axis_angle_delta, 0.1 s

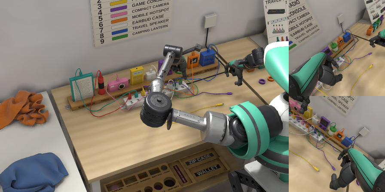R 472 -54 136, -2 9 -100, 100 3 -1, 33, tips 16 14 111, 16 81 114, 6 44 74, -10 40 66, -21 39 59. L 533 167 198, -19 -24 -95, -93 35 9, 11, tips 16 -28 125, 15 -65 126, 6 -43 74, -10 -41 66, -21 -39 60. Base. Camera -655 897 1324, 67 -30 -67, -41 -91 1

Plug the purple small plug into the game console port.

right position: 1.5 -1.5 -2.1; rotation: -0.32 -0.03 -0.95 10.0; gripper: 1.9; thumb: 0.1 1.1 -0.4; index: 0.1 -1.0 -0.7; middle: 0.0 0.0 0.0; ring: 0.0 0.0 0.0; little: 0.0 0.0 0.0
left position: -1.5 -1.7 1.0; rotation: -0.62 0.32 -0.71 14.7; gripper: 1.1; thumb: 0.0 0.0 0.0; index: 0.0 0.0 0.0; middle: 0.0 0.0 0.1; little: 0.0 0.0 0.0
base: 0.0 0.0 0.0
